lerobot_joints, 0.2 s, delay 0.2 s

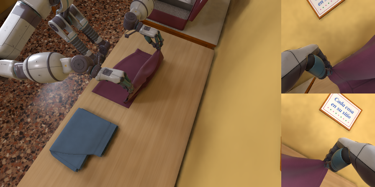R joints 7 75 22 125 23 -35 57, 700 -477 1042, 64 1 -77, 77 -1 64, 0, tips 22 46 154, 31 64 155, 11 62 155. L joints 101 28 -93 123 -7 -94 92, 718 -59 946, 64 0 -76, -76 0 -64, 0, tips 23 -43 154, 30 -62 155, 10 -60 154. Torso joints 405. Base. Camera 852 -755 1699, -12 39 -91, 91 41 5
{"right_j1.pos": 7.5, "right_j2.pos": 74.7, "right_j3.pos": 22.1, "right_j4.pos": 125.0, "right_j5.pos": 23.5, "right_j6.pos": -34.8, "right_j7.pos": 56.6, "right_grip.pos": 0, "right_thumb_x.pos": 22.4, "right_thumb_y.pos": 45.6, "right_thumb_z.pos": 154.1, "right_index_x.pos": 30.8, "right_index_y.pos": 63.9, "right_index_z.pos": 155.3, "right_middle_x.pos": 11.0, "right_middle_y.pos": 61.8, "right_middle_z.pos": 155.1, "left_j1.pos": 101.1, "left_j2.pos": 28.2, "left_j3.pos": -93.4, "left_j4.pos": 122.7, "left_j5.pos": -7.4, "left_j6.pos": -94.4, "left_j7.pos": 92.3, "left_grip.pos": 0, "left_thumb_x.pos": 22.7, "left_thumb_y.pos": -43.4, "left_thumb_z.pos": 154.0, "left_index_x.pos": 29.7, "left_index_y.pos": -62.2, "left_index_z.pos": 154.8, "left_middle_x.pos": 9.6, "left_middle_y.pos": -59.8, "left_middle_z.pos": 153.8, "t1.pos": 405.0, "forward.pos": 0.0, "left.pos": 0.0, "turn_left.pos": 0.0}

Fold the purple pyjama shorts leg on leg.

{"right_j1.pos": 7.9, "right_j2.pos": 74.9, "right_j3.pos": 21.7, "right_j4.pos": 125.1, "right_j5.pos": 23.4, "right_j6.pos": -35.0, "right_j7.pos": 56.9, "right_grip.pos": 0, "right_thumb_x.pos": 25.9, "right_thumb_y.pos": 86.3, "right_thumb_z.pos": 135.3, "right_index_x.pos": 27.8, "right_index_y.pos": 36.0, "right_index_z.pos": 141.6, "right_middle_x.pos": 7.5, "right_middle_y.pos": 48.1, "right_middle_z.pos": 147.3, "left_j1.pos": 101.1, "left_j2.pos": 28.2, "left_j3.pos": -93.3, "left_j4.pos": 122.6, "left_j5.pos": -7.3, "left_j6.pos": -94.4, "left_j7.pos": 92.2, "left_grip.pos": 0, "left_thumb_x.pos": 26.7, "left_thumb_y.pos": -84.6, "left_thumb_z.pos": 135.7, "left_index_x.pos": 28.3, "left_index_y.pos": -35.4, "left_index_z.pos": 142.1, "left_middle_x.pos": 6.9, "left_middle_y.pos": -48.1, "left_middle_z.pos": 147.4, "t1.pos": 405.0, "forward.pos": -0.2, "left.pos": 0.0, "turn_left.pos": 0.0}
